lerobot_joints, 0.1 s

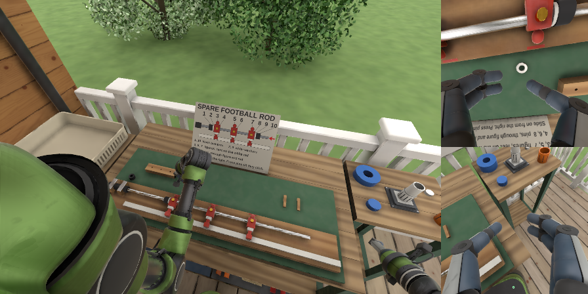R joints 27 -11 132 47 -85 75, 500 -330 185, 68 -22 -70, -30 -95 0, 42, tips 0 -30 145, 12 29 147, -12 29 146. L joints 15 3 110 -38 -98 -116, 455 387 74, 0 -1 -100, 2 100 -1, 35, tips 0 27 130, 12 -26 131, -12 -26 131. Torso joints 630. Base. Head 29 47. Camera 101 38 837, 60 33 -73, 48 -88 0
{"right_j1.pos": 27.3, "right_j2.pos": -11.1, "right_j3.pos": 132.2, "right_j4.pos": 46.5, "right_j5.pos": -84.9, "right_j6.pos": 74.7, "right_grip.pos": 33, "right_thumb_x.pos": 0.0, "right_thumb_y.pos": -30.1, "right_thumb_z.pos": 145.2, "right_index_x.pos": 11.5, "right_index_y.pos": 28.9, "right_index_z.pos": 146.6, "right_middle_x.pos": -11.5, "right_middle_y.pos": 29.1, "right_middle_z.pos": 146.2, "left_j1.pos": 14.7, "left_j2.pos": 2.6, "left_j3.pos": 110.3, "left_j4.pos": -38.1, "left_j5.pos": -97.9, "left_j6.pos": -116.4, "left_grip.pos": 28, "left_thumb_x.pos": 0.0, "left_thumb_y.pos": 26.7, "left_thumb_z.pos": 129.9, "left_index_x.pos": 11.5, "left_index_y.pos": -25.7, "left_index_z.pos": 130.7, "left_middle_x.pos": -11.5, "left_middle_y.pos": -25.7, "left_middle_z.pos": 130.8, "t1.pos": 629.7, "forward.pos": 0.0, "left.pos": 0.0, "turn_left.pos": 0.0, "pan.pos": 28.5, "tilt.pos": 46.9}

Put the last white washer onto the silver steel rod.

{"right_j1.pos": 27.3, "right_j2.pos": -11.1, "right_j3.pos": 132.2, "right_j4.pos": 46.5, "right_j5.pos": -84.9, "right_j6.pos": 74.7, "right_grip.pos": 34, "right_thumb_x.pos": 0.0, "right_thumb_y.pos": -30.2, "right_thumb_z.pos": 145.1, "right_index_x.pos": 11.5, "right_index_y.pos": 28.6, "right_index_z.pos": 146.4, "right_middle_x.pos": -11.5, "right_middle_y.pos": 29.2, "right_middle_z.pos": 146.1, "left_j1.pos": 16.6, "left_j2.pos": 3.6, "left_j3.pos": 106.8, "left_j4.pos": -38.9, "left_j5.pos": -97.1, "left_j6.pos": -113.5, "left_grip.pos": 28, "left_thumb_x.pos": 0.0, "left_thumb_y.pos": 26.8, "left_thumb_z.pos": 129.8, "left_index_x.pos": 11.5, "left_index_y.pos": -25.8, "left_index_z.pos": 130.6, "left_middle_x.pos": -11.5, "left_middle_y.pos": -25.8, "left_middle_z.pos": 130.8, "t1.pos": 629.8, "forward.pos": 0.0, "left.pos": 0.1, "turn_left.pos": 0.0, "pan.pos": 28.5, "tilt.pos": 46.9}
